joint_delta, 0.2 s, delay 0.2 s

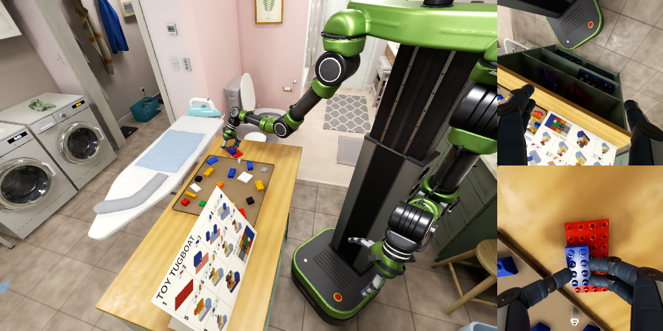R joints 75 27 62 41 -83 97, 297 -745 29, 2 0 -100, -100 -9 -2, 20, tips 0 -18 128, 12 18 130, -12 18 130. L joints 6 -16 142 -9 -101 -128, 360 210 183, 4 -39 -92, 56 77 -31, 126, tips 0 75 145, 12 -74 147, -12 -74 147. Torso joints 719. Base. Camera 787 325 880, -37 -66 -65, -84 54 -6

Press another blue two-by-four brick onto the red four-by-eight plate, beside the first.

R483374736469492666519t500491500i500509500m500509500 L502499499501501499500 B500500500
